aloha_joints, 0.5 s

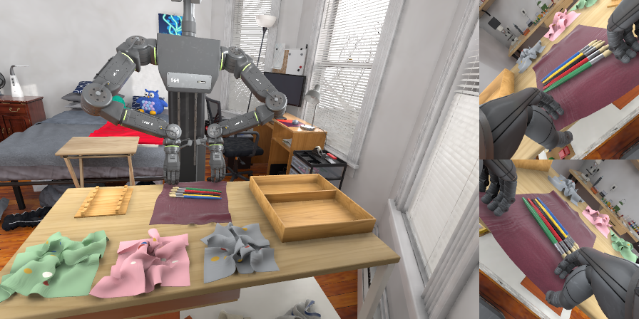R joints 52 30 -115 112 11 -75 109, 320 -68 16, -17 0 -99, 99 0 -17, 30, tips 13 18 104, 17 60 105, 4 60 105, -10 61 102, -23 63 92. L joints 53 35 -116 115 8 -74 109, 325 94 22, -15 0 -99, -99 0 15, 30, tips 13 -18 105, 17 -61 105, 3 -61 105, -11 -61 102, -23 -63 91. Torso joints 858. Base. Camera 1273 -71 499, -89 26 -37, 25 96 8
[0.921, 0.614, -2.020, 2.005, 0.148, -1.288, 1.895, 0.37, 0.013, -0.018, 0.105, 0.017, -0.061, 0.105, 0.003, -0.061, 0.105, -0.011, -0.061, 0.102, -0.023, -0.063, 0.091, 0.901, 0.531, -2.004, 1.957, 0.185, -1.313, 1.899, 0.37, 0.013, 0.018, 0.104, 0.017, 0.060, 0.105, 0.004, 0.060, 0.105, -0.010, 0.061, 0.102, -0.023, 0.063, 0.092, 0.858, 0.000, 0.000, 0.000]

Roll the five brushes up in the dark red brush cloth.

[0.929, 0.609, -2.001, 1.947, 0.173, -1.233, 1.866, 0.37, 0.012, -0.018, 0.105, 0.018, -0.060, 0.105, 0.003, -0.061, 0.106, -0.011, -0.061, 0.102, -0.023, -0.063, 0.091, 0.901, 0.531, -2.004, 1.957, 0.185, -1.313, 1.899, 0.37, 0.013, 0.018, 0.104, 0.017, 0.060, 0.105, 0.004, 0.061, 0.105, -0.010, 0.061, 0.102, -0.023, 0.062, 0.092, 0.858, 0.000, 0.000, 0.000]
